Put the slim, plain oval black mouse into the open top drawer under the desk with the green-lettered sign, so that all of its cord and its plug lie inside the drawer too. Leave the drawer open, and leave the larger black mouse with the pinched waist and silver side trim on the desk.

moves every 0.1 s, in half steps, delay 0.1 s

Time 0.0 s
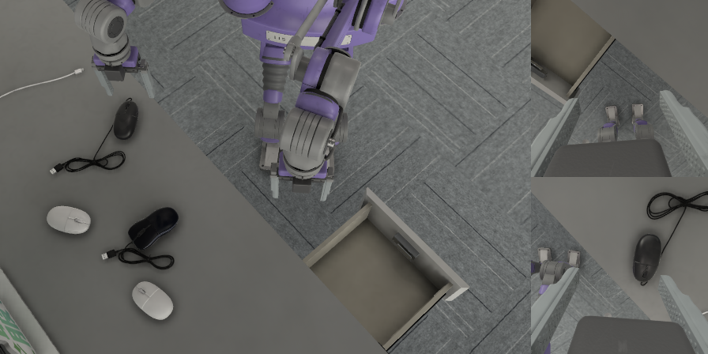C566 R423768419500600500400500507080e480685504 L513758355500600500400500507080e546727445

hold
R496506503498500500500
R493514509496502501500
R486528518492502501500
R478546527488504502500
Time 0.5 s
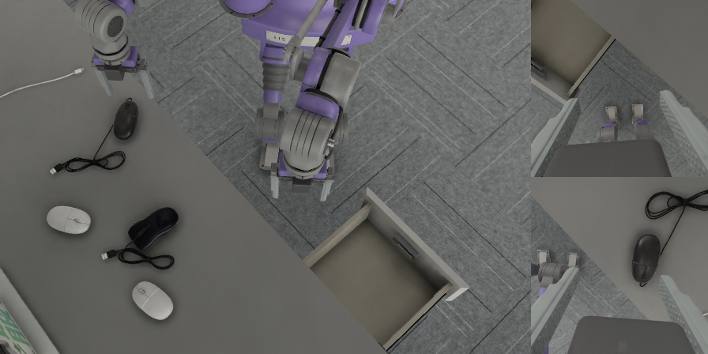C566 R422771421500600497400500508080e481685505 L513758355500600500400500507080e546727445

R469564539484506502500
R462576546482506503500
R458582548480506503500
R460586546480508503500
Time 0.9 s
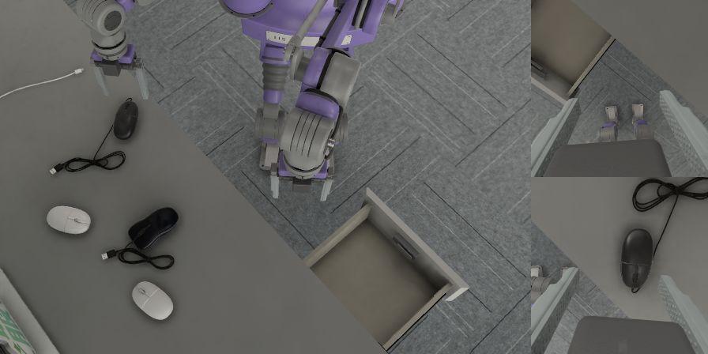C566 R414787430498599484401500512080e482685507 L513758355500600500400500507080e546727445

R469580539484506502500
R478566529488504502500
R486542516
R495518507498500500500
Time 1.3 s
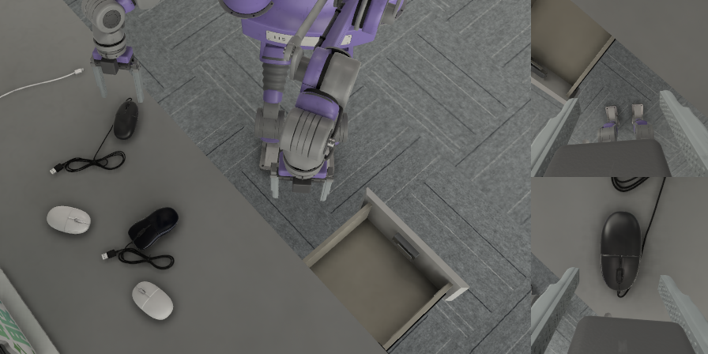C566 R409801437496597475401500516080e479685504 L513758355500600500400500507080e546727445

R498504500500500500500
R500500500
hold
R499506494
R498514486
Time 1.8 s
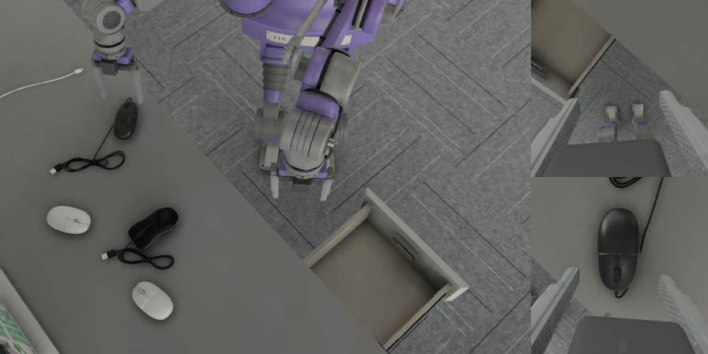C566 R409802437496597474401500516080e478686503 L513758355500600500400500507080e546727445

R497526478
R496538472
R498542474
R499538482
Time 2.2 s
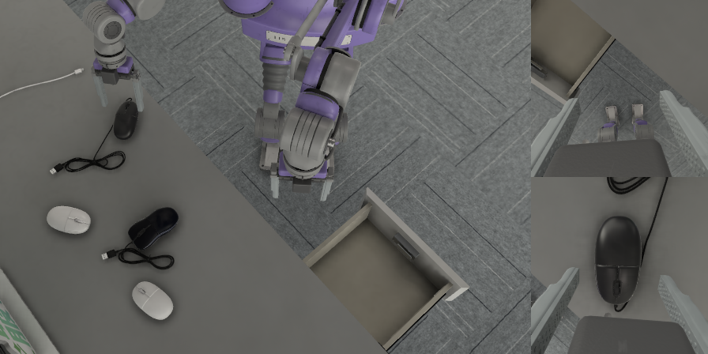C566 R408808432496597475401500515080e472688497 L513758355500600500400500507080e546727445

R499534490
R499530492
R499524492
R499516496
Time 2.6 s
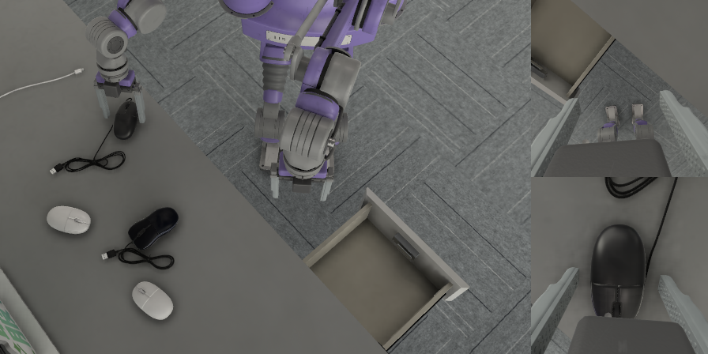C566 R408815429496597474401500516080e467690492 L513758355500600500400500507080e546727445

R498508498
hold
hold
R500500500500500500460
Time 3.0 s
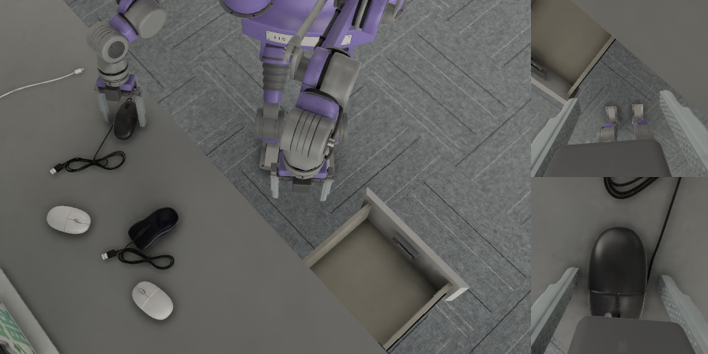C566 R408817429496597475401500516080e466690492 L513758355500600500400500507080e546727445

R500500500500500500460
R500500500500500500460
R500500500500500500460
R500500500500500500460
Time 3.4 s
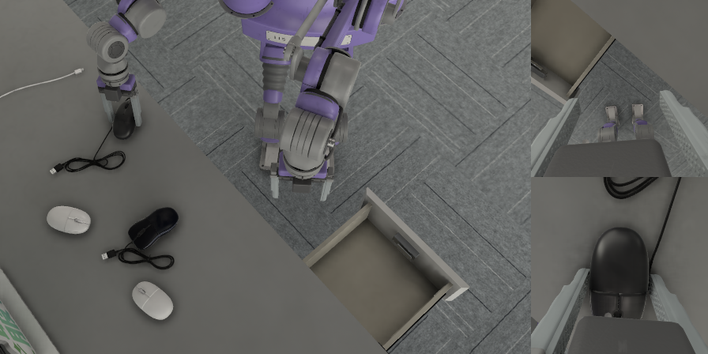C566 R408817429496597475401500516056e466690492 L513758355500600500400500507080e546727445

R500500500500500500490
R500500500500500500490
R500500500500500500490
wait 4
R500480500 L508500503
R502454500 L521500507
R508426499500498500500 L543498518
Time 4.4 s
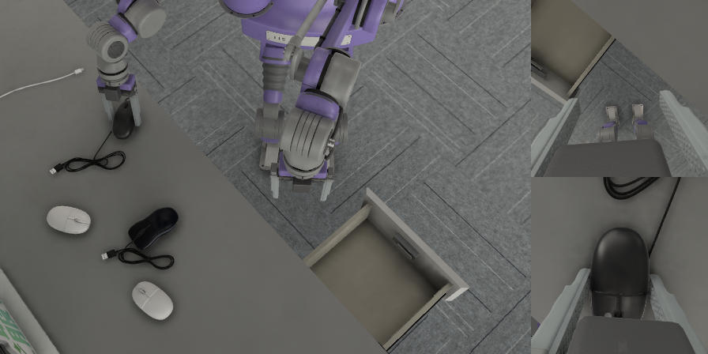C566 R407814429496597475401500516056e469689494 L514758355500600500400500507080e548720448

R511406494 L564498525
R517394490500496500500 L581500533
R522390487 L592500538
R524388486498496500500 L597500541
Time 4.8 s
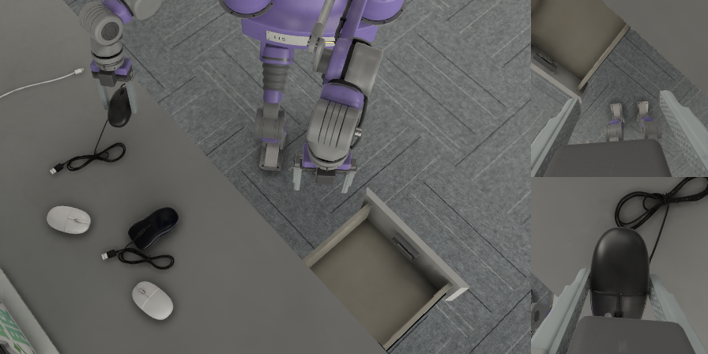C566 R410794427497597475401500513056e480685505 L528758361500600500400500507080e558703462

R524388486498496500500 L597500541
R524390484500496500500 L597498543
R524390484500496500500 L595498545
R522390485500494500500 L594500547
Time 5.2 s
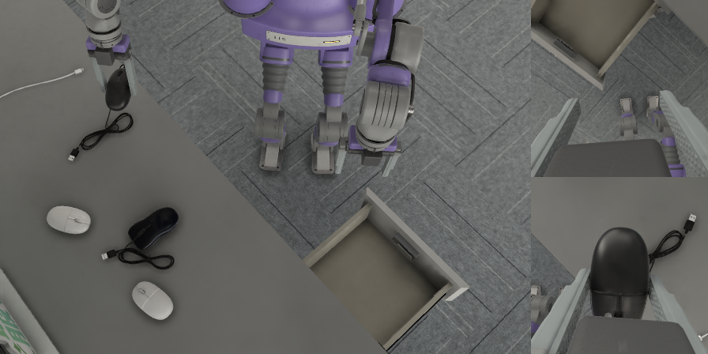C566 R416767424497597475401500510056e488684513 L552758371500600500400500507080e566694474

R524390486 L594500549
R526394484500496500500 L592500550
R530400482498496500500 L592500552
R535408477498494500500 L590500554
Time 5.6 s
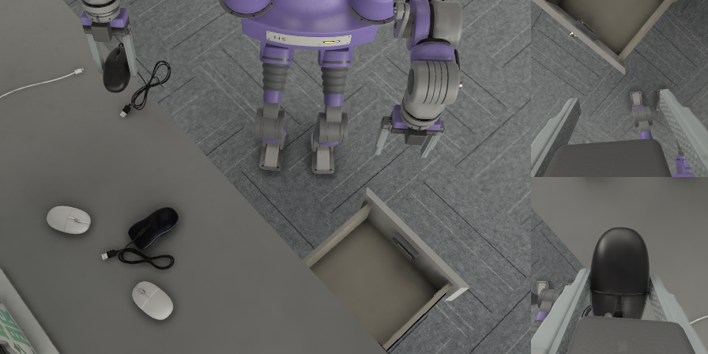C566 R421747421498597475400500507056e490684516 L569758381500600500400500507080e570688486

R543416474 L588498554
R548426471498496498500 L582500549
R554434466498494498500 L571500545
R561444461498494498500 L558500536
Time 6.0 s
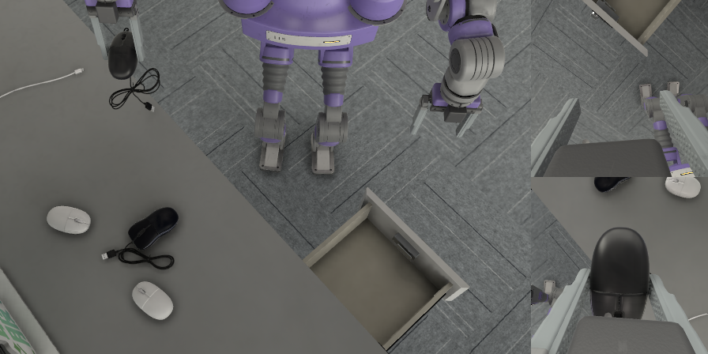C566 R432728415499597474400500503056e488684516 L589758393500600500400500507080e571686495

R567452458498494500500 L544500528
R573462455496494501500 L531500518
R580470450496494499500 L518500512
R585480446496494499500 L509500507
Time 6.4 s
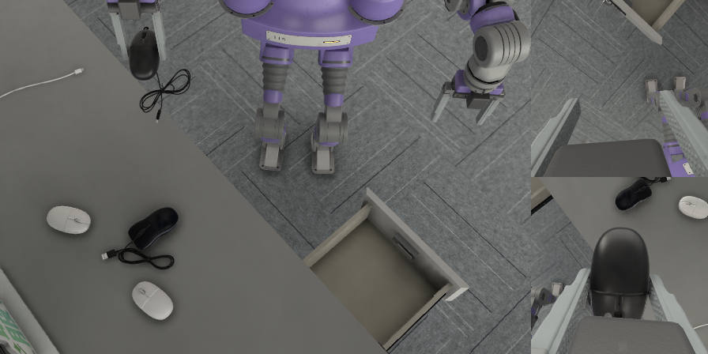C566 R447719405500596472400500499056e485684514 L596758398500600500400500507080e571685498

R591488443496494499500 L502500502
R595494440496492499500
R597498440496492499500
R599498440496494499500
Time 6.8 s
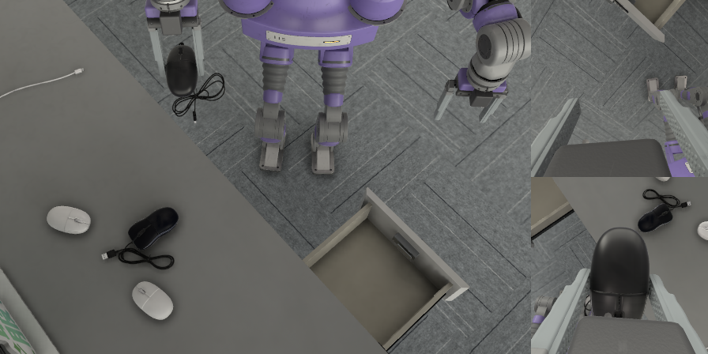C566 R465717394502595470400500495056e482684508 L596758398500600500400500507080e571685498

R599496440496494499500
R599496440494492499500
R599498440494492499500
R601496439492494497500
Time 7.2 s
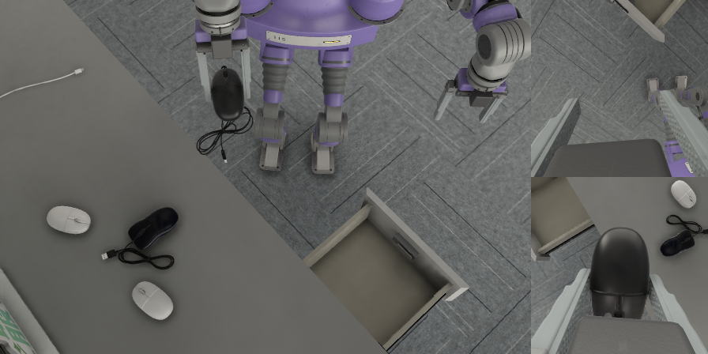C566 R486717381503594467401500490056e482687497 L596758398500600500400500507080e571685498

R601494439487494494500
R601492439483492492500
R601490441479490491500
R603486441474490487500
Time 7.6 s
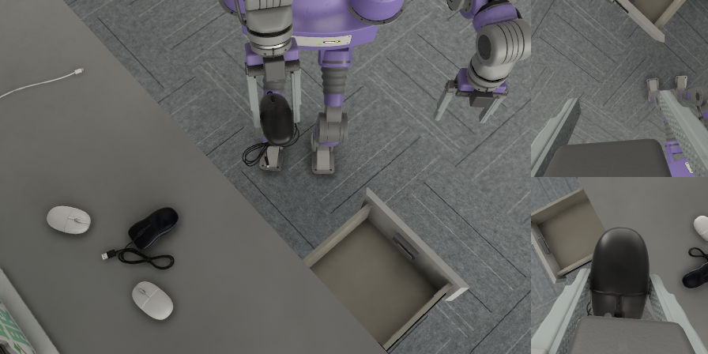C566 R510715367510589456401503484056e486690488 L596758398500600500400500507080e571685498

R604484439472492486500
R604484439470492486500
R603484441468492486500
R603484441468492486500
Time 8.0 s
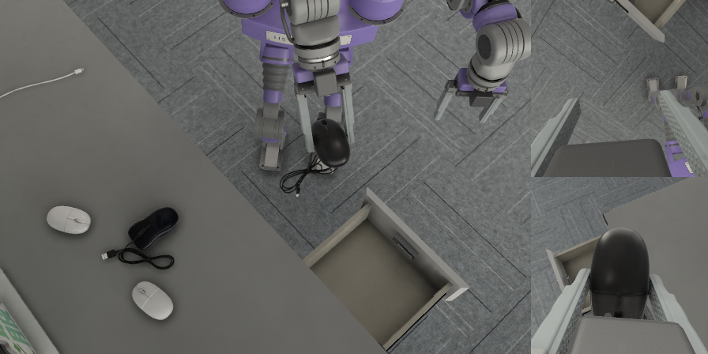C566 R530712356520579442403507478056e490692485 L596758398500600500400500507080e571685498

R601484443468492488500
R595490446472492490500
R588498449474494489500
R578508453479494491500
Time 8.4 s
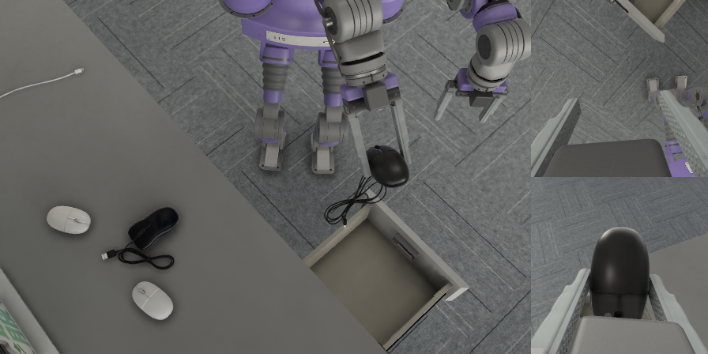C566 R551710344529563428405510470056e495695480 L596758398500600500400500507080e571685498

R571516460483494494500
R561524463490496497500
R556534468494498499500
R546544471496498501500
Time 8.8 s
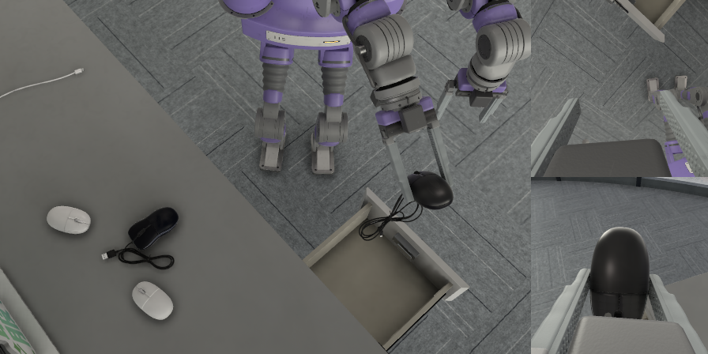C566 R567715335534553422406510466056e501700473 L596758398500600500400500507080e571685498

R537552477500498502500
R528562482506498503500
R522572485511498505500
R514578488515500508500
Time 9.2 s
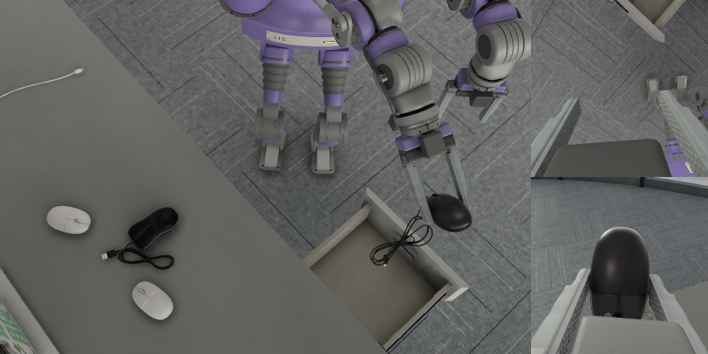C566 R574728330534556425407509465056e505706468 L596758398500600500400500507080e571685498

R507580491517500508500
R501572496515500508500
R499560496513500506500
R500540498509500505500
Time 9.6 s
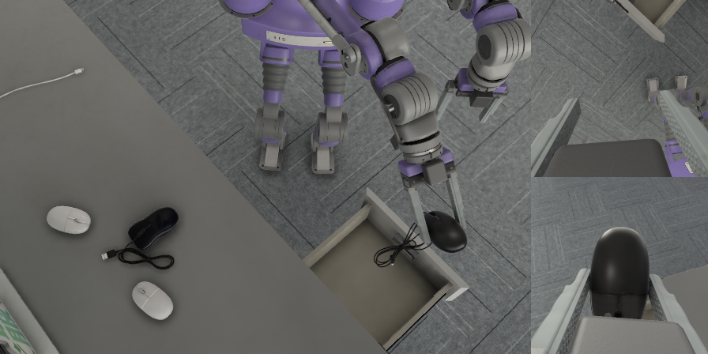C566 R575742329530565430406507466056e508712463 L596758398500600500400500507080e571685498

R502524498506500503500
R500510500
hold
hold
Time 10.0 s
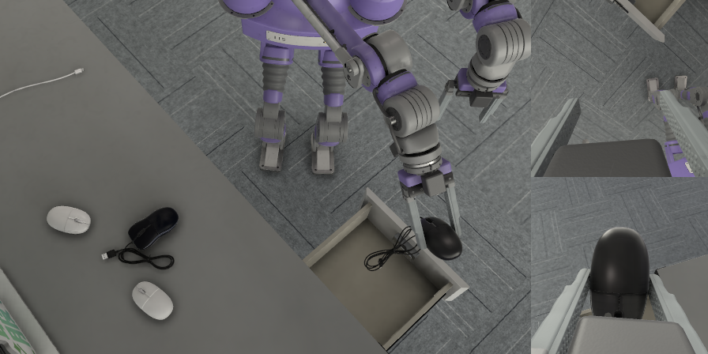C566 R575747328529568433406507466056e509714461 L596758398500600500400500507080e571685498

hold
hold
hold
hold
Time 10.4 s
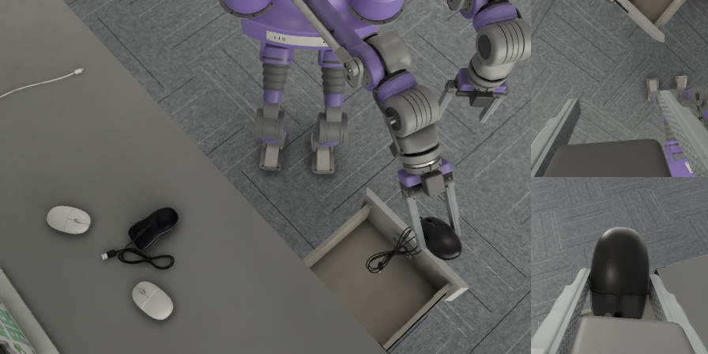C566 R575747328529568433406507466056e509713461 L596758398500600500400500507080e571685498

hold
hold
hold
hold
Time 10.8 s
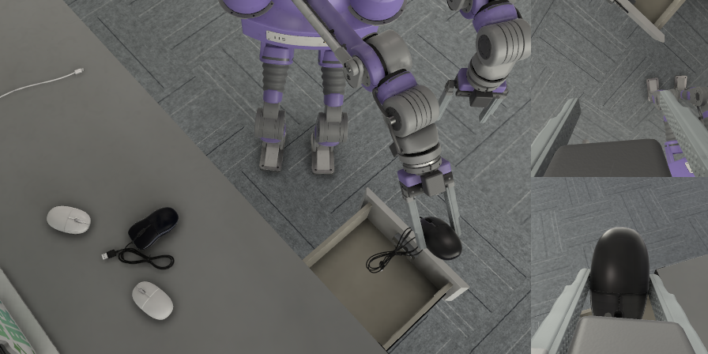C566 R575747328529568433406507466056e509713461 L596758398500600500400500507080e571685498

hold
hold
hold
hold
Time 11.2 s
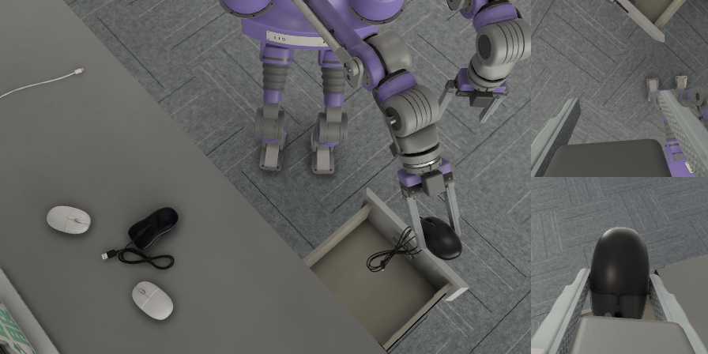C566 R575747328529568433406507466056e509713461 L596758398500600500400500507080e571685498

hold
R500502500
R500510500
R500522500502500502500
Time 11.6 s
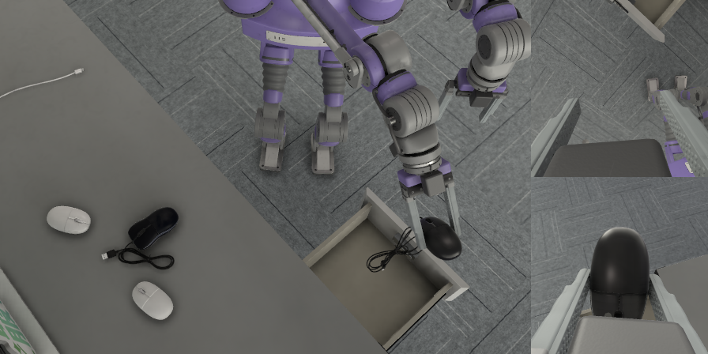C566 R575748328529568433406507466056e509713462 L596758398500600500400500507080e571685498

R500546498506500503500
R497568496509500505500
R497588494511500505500
R497602496511502505500
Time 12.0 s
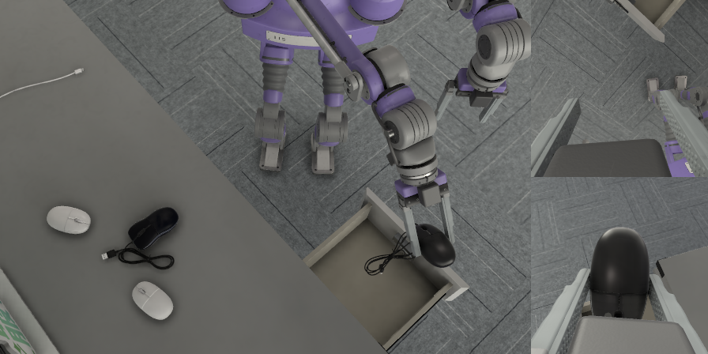C566 R574761328527573437406506467056e510716459 L596758398500600500400500507080e571685498

R497608496511502507500
R497610496513500506500
R497608494513500506500
R497608496511500505500
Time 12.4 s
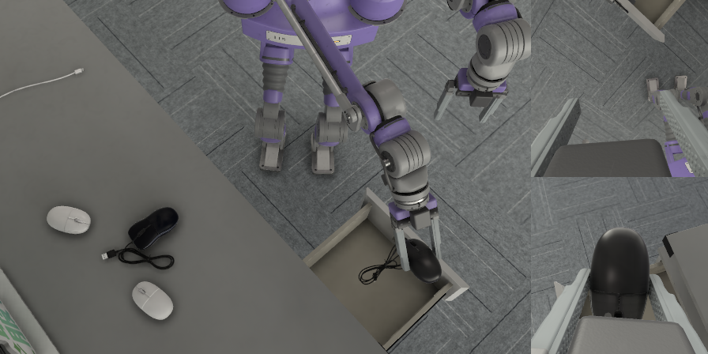C566 R574785327524579443405505468056e512724454 L596758398500600500400500507080e571685498

R500608498509500505500
R498606500509500505500
R494604503509500505500
R487602506511500505500
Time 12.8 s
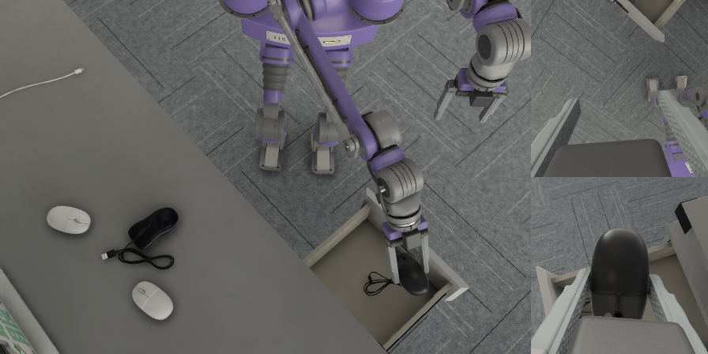C566 R573810327521583449405504468056e514734450 L596758398500600500400500507080e571685498

R475598512513500506500
R462594519515500508500
R449590525519500509500
R442586530521502509500
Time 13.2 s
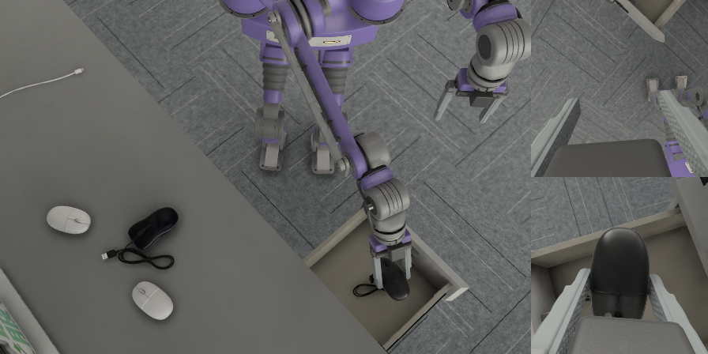C566 R566828330516589457405502469056e513741446 L596758398500600500400500507080e571685498

R438584531523500509500
R438584531522500511500
R445584528518500510500
R455586525513500506500
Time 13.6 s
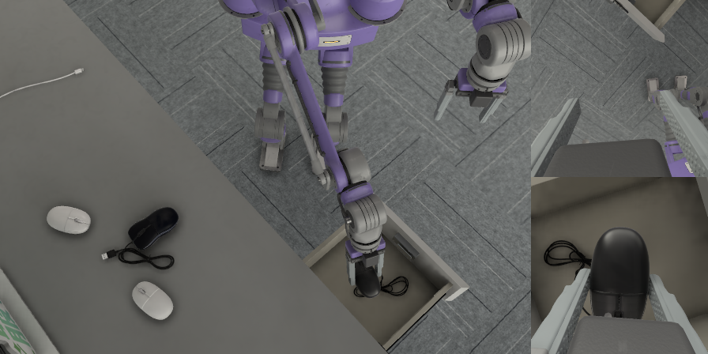C566 R552849337509596472405500469056e511747443 L596758398500600500400500507080e571685498

R464588519511500505500
R474588514
R481582509
R487570506
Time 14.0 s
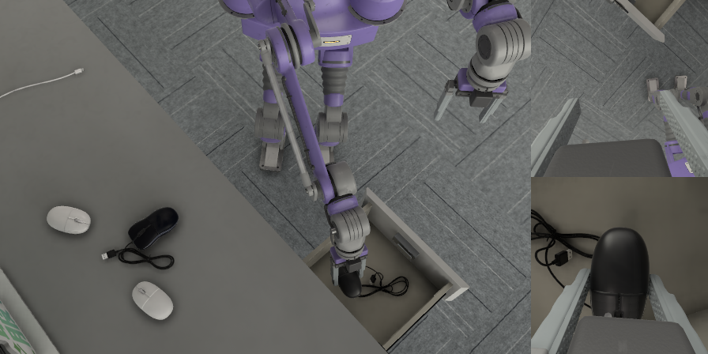C566 R547865340508597475405500469056e510758441 L596758398500600500400500507080e571685498

R492556503
R498542502
R500528502
R500516500
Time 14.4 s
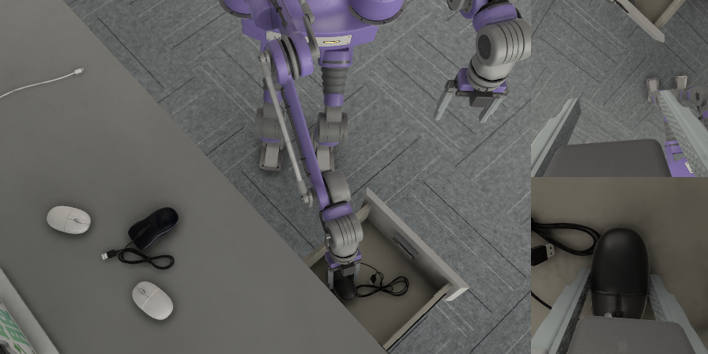C566 R546875340508597475405500469056e510765440 L596758398500600500400500507080e571685498

R500508500
R500502500
hold
hold
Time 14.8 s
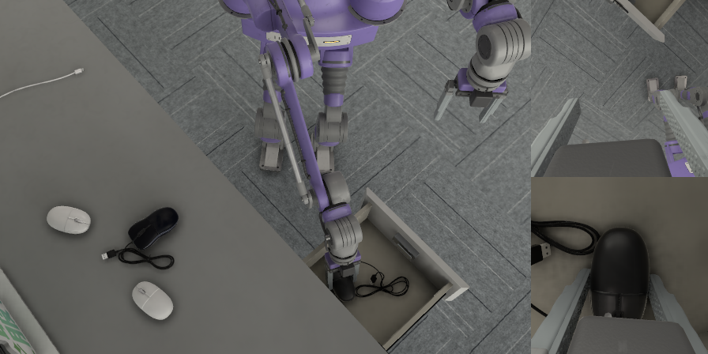C566 R546876340508597475405500469056e510766440 L596758398500600500400500507080e571685498

R500500500500500500520
hold
hold
hold
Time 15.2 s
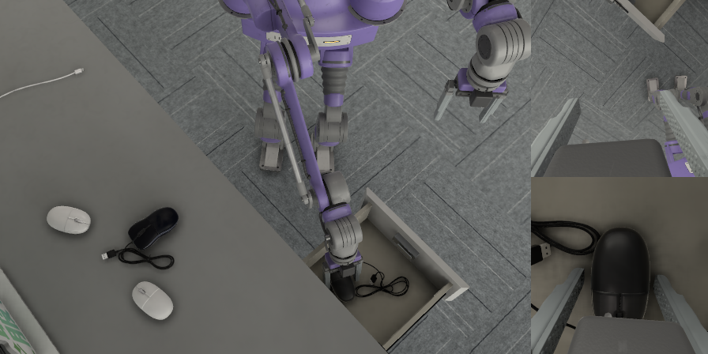C566 R546876340508597475405500469076e510766440 L596758398500600500400500507080e571685498

hold
R500492500
R500482500
R500464500
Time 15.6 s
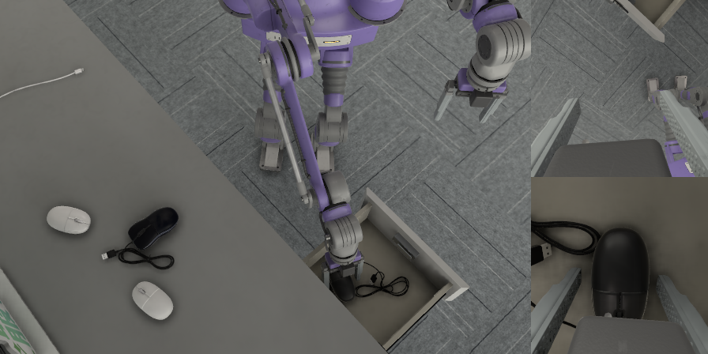C566 R546874340508597475405500469076e510765440 L596758398500600500400500507080e571685498

R500442500
R500420500
R500404500
R500396500
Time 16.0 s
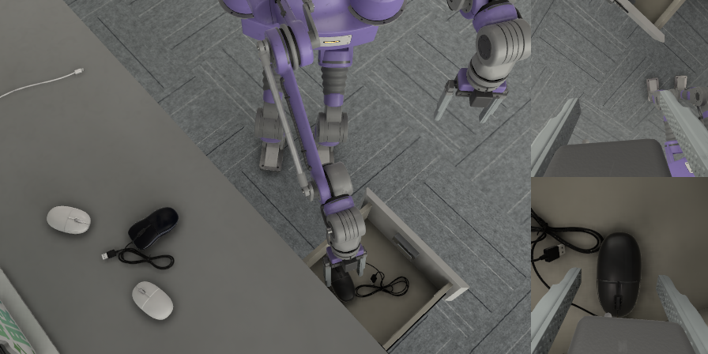C566 R546855340508597475405500469076e509751441 L596758398500600500400500507080e571685498

R500394500
R500396500
R500400500
R500412500
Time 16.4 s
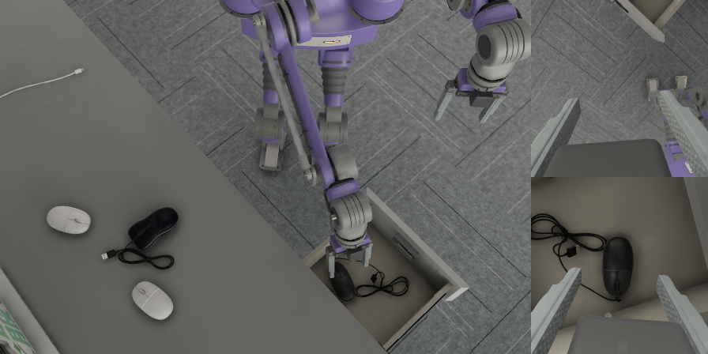C566 R546836340508597476405500469076e507737445 L596758398500600500400500507080e571685498

R500428500
R500448500
R500466500
R500484500
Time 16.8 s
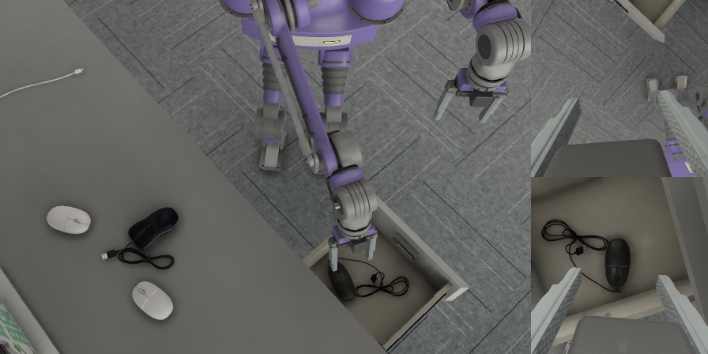C566 R546824340508597476405500469076e506731448 L596758398500600500400500507080e571685498

R500494498
hold
hold
hold
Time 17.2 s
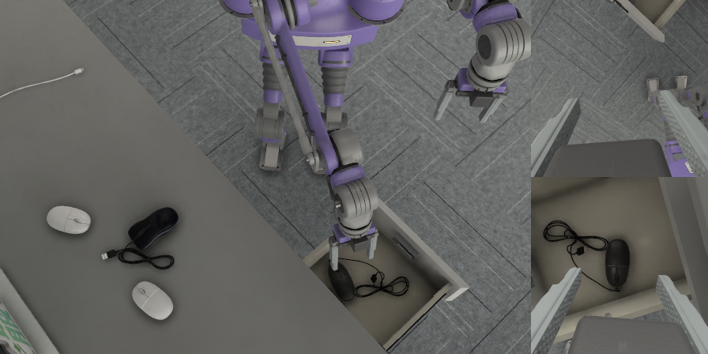C566 R546823340508597475405500469076e506731448 L596758398500600500400500507080e571685498

hold
hold
hold
hold
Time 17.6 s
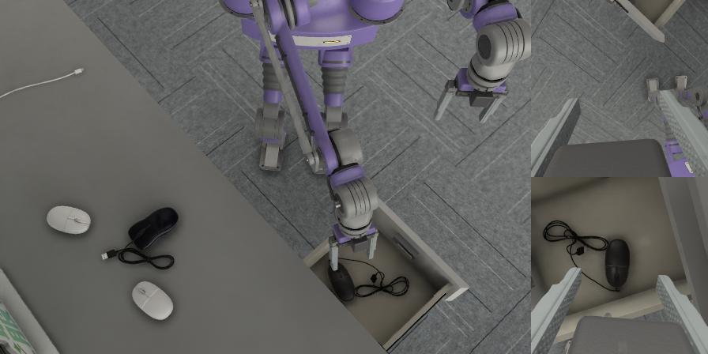C566 R546823340508597475405500469076e506731448 L596758398500600500400500507080e571685498

hold
hold
hold
hold
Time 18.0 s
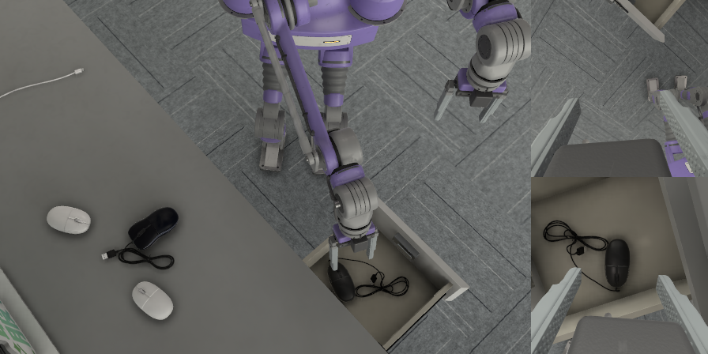C566 R546823340508597475405500469076e506731448 L596758398500600500400500507080e571685498

done
